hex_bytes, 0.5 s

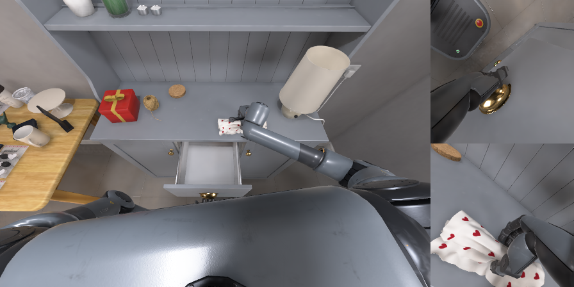R 135 594 439, 0 100 1, 2 -1 100, 45, tips 17 16 124, 26 78 125, 6 78 125, -15 78 121. L -47 752 119, 0 -1 100, 0 -100 -1, 0, tips 67 -95 79, 27 -81 104, 6 -85 111, -16 -79 106. Base. Camera 1504, 0 88 47, 100 0 0

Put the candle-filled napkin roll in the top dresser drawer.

7FC8027F5800800800A437FE84C8007FB7C78008007C78017FC7BD800800800800800800800FFF8008008008017FF80D800800800800800800800800800
